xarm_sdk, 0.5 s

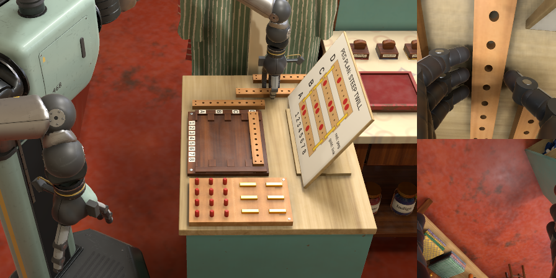R 421 -381 282, -1 0 -100, 0 100 0, 126, tips 0 -75 145, 23 74 147, 0 74 147, -23 74 147. L 472 606 4, -1 0 -100, 46 -89 0, 35, tips 0 27 145, 23 -25 147, 0 -25 147, -23 -25 147. Base. Camera 1007 -999 1300, -32 67 -67, 90 44 1
right.set_servo_cartesian([420.8, -381.0, 281.6, 180.0, -0.3, -180.0])
right.set_gripper_position(850)
right.move_thumb(0.0, -75.4, 145.1)
right.move_index(23.0, 73.7, 146.7)
right.move_middle(0.0, 73.7, 146.7)
right.move_ring(-23.0, 73.7, 146.7)
left.set_servo_cartesian([472.5, 606.3, 4.0, -179.9, 0.5, 27.5])
left.set_gripper_position(236)
left.move_thumb(0.0, 27.3, 145.2)
left.move_index(23.0, -25.3, 146.8)
left.move_middle(0.0, -25.4, 146.8)
left.move_ring(-23.0, -25.2, 147.0)
base.move(0.0, 0.0, 0.0)

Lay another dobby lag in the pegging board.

right.set_servo_cartesian([420.9, -380.9, 282.2, 179.9, -0.2, -179.9])
right.move_thumb(0.0, -75.3, 145.1)
right.move_index(23.0, 73.6, 146.8)
right.move_middle(0.0, 73.6, 146.8)
right.move_ring(-23.0, 73.6, 146.8)
left.set_servo_cartesian([472.4, 606.1, 1.7, -180.0, 0.4, 27.5])
left.set_gripper_position(78)
left.move_thumb(0.0, -0.8, 134.1)
left.move_index(23.0, -9.2, 142.5)
left.move_middle(0.0, -10.5, 142.2)
left.move_ring(-23.0, -9.2, 142.7)
